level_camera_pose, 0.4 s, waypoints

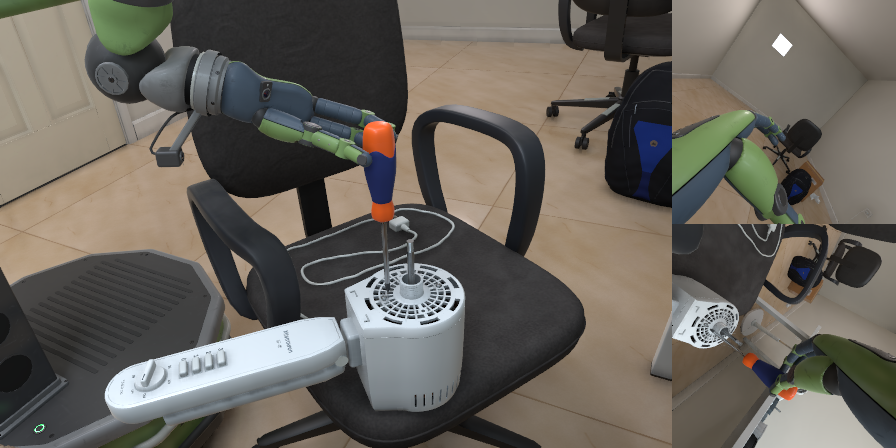R 1 209 489, 75 19 -64, 59 27 76, 21, tips 26 49 144, 23 88 145, 6 83 146. L -294 -27 1281, 96 27 -11, -14 12 -98, 118, tips 15 27 141, 23 -110 144, 6 -110 144. Camera 987, -5 52 86, 100 10 0
R500552372575519436559527576021t500500500i500500500m500500500 L426493570596527489486512402118t500500500i500500500m500500500

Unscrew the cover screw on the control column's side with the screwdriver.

R499552376517519403594527522006t501536488i500478497m500485496
